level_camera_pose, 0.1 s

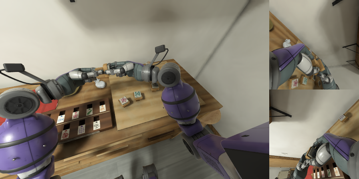R -101 216 279, -97 -3 -25, -25 37 90, 37, tips 15 21 124, 24 73 125, 6 73 125, -10 41 59. L -129 218 273, 96 0 28, 26 -38 -89, 9, tips 17 -28 124, 17 -60 125, 6 -45 63, -10 -43 56. Base. Head -16 50. Camera 1229, 0 77 64, 100 0 0
R475554320403497475475537590037t500500500i500500500m500500500r500500500 L468554318596500528526462411009t500500500i500500500m500500500r500500500 B500500500 E500500

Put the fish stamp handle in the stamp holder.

R475554320403497475475537590022t501519495i499490498m500490497r500502497 L468554318596500528526462411011t500502500i500498500
